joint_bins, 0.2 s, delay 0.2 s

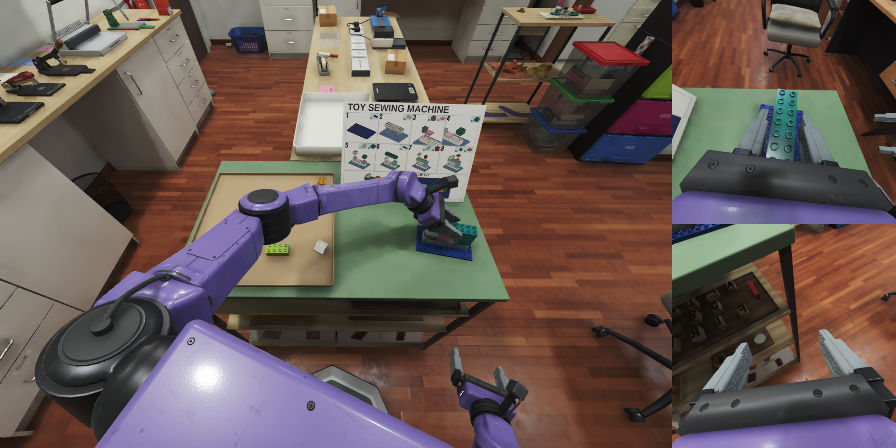R joints 130 135 -15 131 147 -44 -90, 336 -260 719, 82 0 -57, 0 -100 0, 94. L joints 70 11 96 58 104 46 -69, 621 -116 865, 15 -81 -57, -98 -18 -1, 43. Torso joints 725. Base. Head 23 54. Camera 118 29 1432, 54 23 -81, 39 -92 0

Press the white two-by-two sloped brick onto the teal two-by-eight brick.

128 128 128 128 128 128 128 255 130 128 128 129 128 129 130 119 128 128 128 128 128 128
